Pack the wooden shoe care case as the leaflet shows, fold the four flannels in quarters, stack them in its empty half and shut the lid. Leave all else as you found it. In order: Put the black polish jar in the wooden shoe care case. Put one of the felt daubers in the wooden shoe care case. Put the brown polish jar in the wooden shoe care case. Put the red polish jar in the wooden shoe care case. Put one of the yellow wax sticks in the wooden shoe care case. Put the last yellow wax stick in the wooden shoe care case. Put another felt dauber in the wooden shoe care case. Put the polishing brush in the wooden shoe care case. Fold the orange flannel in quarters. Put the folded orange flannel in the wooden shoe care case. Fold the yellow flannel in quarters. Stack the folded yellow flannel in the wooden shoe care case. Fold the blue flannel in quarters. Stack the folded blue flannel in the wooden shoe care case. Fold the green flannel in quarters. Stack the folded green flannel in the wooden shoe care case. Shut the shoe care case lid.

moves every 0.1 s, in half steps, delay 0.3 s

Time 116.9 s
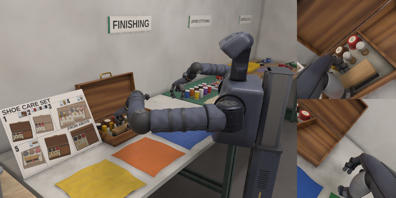C518 R549625643501600500419501558038t515520624i523573626m506573625r490540566l479539559e639589669 L472648579501600500577499436041t515481624i524426626m506426626r490457556l478458551e497597482

Lt500505500m500499499
Lt500506500
L500500500t499507500
hold
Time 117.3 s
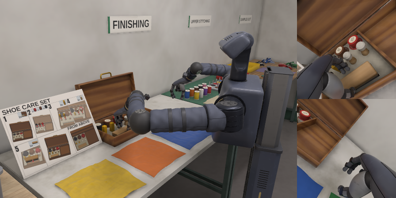C518 R549625643501600500419501558038t515520624i523573626m506573625r490540566l479539559e639589669 L472648579501600500577499437044t516482624i524423626m506423626r490457556l478458551e497597482

L500500500t499507500
hold
Lt499507501
hold
hold
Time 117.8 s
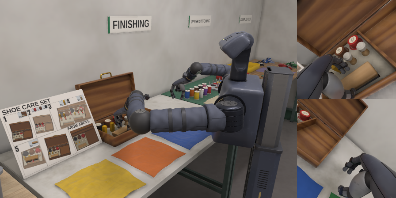C518 R549625643501600500419501558038t515520624i523573626m506573625r490540566l479539559e639589669 L471648579501600500577499437047t516485624i524422626m506423625r490457556l478458551e497597482

Lt499506500
hold
hold
hold
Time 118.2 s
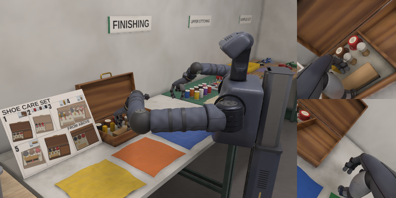C518 R549625643501600500419501558038t515520624i523573626m506573625r490540566l479539559e639589669 L471648579501600500577499437048t516486625i524422626m506423625r490457556l478458551e497597482

hold
hold
Lt498504499
hold
Rt500499500i500502500m500502500 Lt498506499i500497499m500498500r500500501l500500501
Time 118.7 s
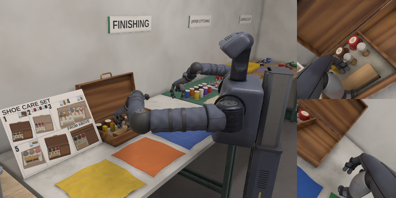C518 R549625643501600500419501558038t515520624i523573626m506573625r490540566l479539559e639589669 L471648579501600500577499437049t516487625i524422626m506423625r490457556l478458551e497597482

R490500489t500494500i500506500m500506500 L500488500t499505500i500498500r500503503
R478502477 L500472500500500502500r500502506l501502505
R462506459 L499450496t500502500r500501504l500501503
R447510445500502502500 L497436490t501496501r500500503l501503504e498460488
R440510436e380476512 L496444470500502500500t501495501r500500502l501502503
